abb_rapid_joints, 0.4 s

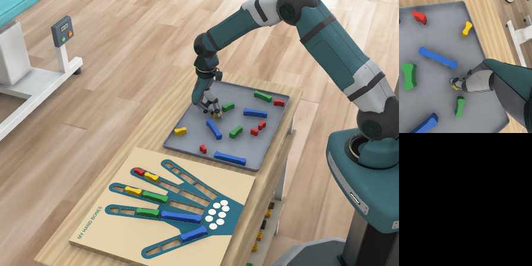R joints 55 45 88 47 -44, 346 -431 18, -59 11 -80, 79 -15 -60, 0, tips 47 44 120, 21 45 120, 5 41 64. Torso joints 530. Base. Camera 727 819 1001, -19 -75 -64, -97 25 0
MoveAbsJ [55.1,45.0,87.9,46.9,-44.1], vmax, fine, tool0;
g_MoveTo 0.0;
Set_thumb [46.6,44.1,120.3];
Set_index [20.9,45.3,120.0];
Set_middle [5.4,40.6,64.2];
Set_torso [530.2];
Set_base [0.0,0.0,0.0];

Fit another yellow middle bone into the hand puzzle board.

MoveAbsJ [55.1,43.8,87.9,48.2,-44.2], vmax, fine, tool0;
Set_thumb [44.6,45.1,120.3];
Set_index [20.8,44.6,119.7];
Set_middle [5.4,39.9,64.6];
Set_base [0.1,0.0,0.0];
